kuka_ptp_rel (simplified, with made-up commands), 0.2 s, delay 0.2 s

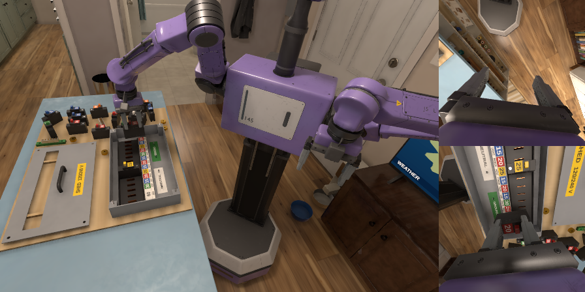R joints 145 -16 -59 134 67 -61 60, 275 -464 1005, -1 0 -100, 75 -67 0, 39. L joints 148 65 67 137 -14 -116 108, 301 198 1135, 0 0 -100, 0 100 0, 94. Torso joints 765. Base. Camera 806 108 1562, -70 -28 -66, -44 89 9

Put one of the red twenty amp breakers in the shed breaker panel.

R: PTP_REL {A1 0.78, A2 2.44, A3 7.69, A4 -4.90, A5 -4.81, A6 2.66, A7 10.54}
R: GRIP(28.9)
